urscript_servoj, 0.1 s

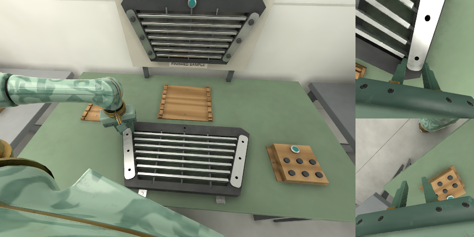R joints -24 100 17 127 115 -88 73, 340 -388 152, 0 0 -100, 10 100 0, 32. L joints 61 77 -81 126 94 -88 115, 335 344 49, 1 0 -100, -62 79 -1, 34. Torso joints 366. Base. Head 23 53. Camera 125 30 545, 56 24 -80, 40 -92 0
servoj([-0.4125, 1.7510, 0.2929, 2.2135, 2.0140, -1.5426, 1.2662]) # right
rq_move(181) # right
servoj([1.0635, 1.3485, -1.4127, 2.1945, 1.6474, -1.5405, 2.0023]) # left
rq_move(177) # left
set_torso([0.366])
set_base([0.000, 0.000, 0.0000])
set_head([0.4076, 0.9195])

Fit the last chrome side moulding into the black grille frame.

servoj([-0.4134, 1.7517, 0.2932, 2.2134, 2.0139, -1.5418, 1.2661]) # right
servoj([1.0652, 1.3444, -1.4144, 2.1919, 1.6493, -1.5513, 2.0081]) # left
rq_move(142) # left
set_base([0.000, 0.000, 0.0003])
set_head([0.4065, 0.9195])
